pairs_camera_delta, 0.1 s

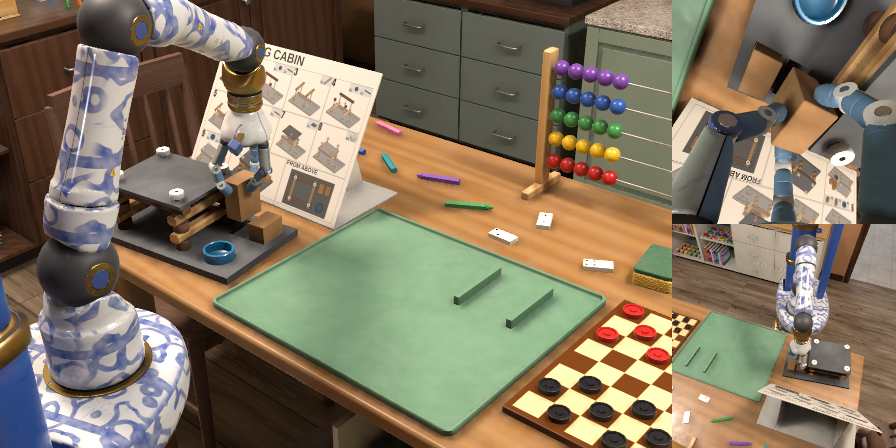R -156 -72 1644, -1 86 51, -80 -31 51, 39, tips 0 -6 145, 34 19 146, -34 18 146. Base. Camera 840, -4 -87 -48

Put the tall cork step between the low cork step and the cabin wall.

position x=+1 y=+10 z=+7 rotation rx=+0.5 ry=-1.1 rz=-0.7 grip=-15 thumb thumb_x=+0 thumb_y=+3 thumb_z=-2 index index_x=-8 index_y=-3 index_z=-1 middle middle_x=+8 middle_y=-3 middle_z=-2 | base forward=+0 left=+0 turn_left=+0.0
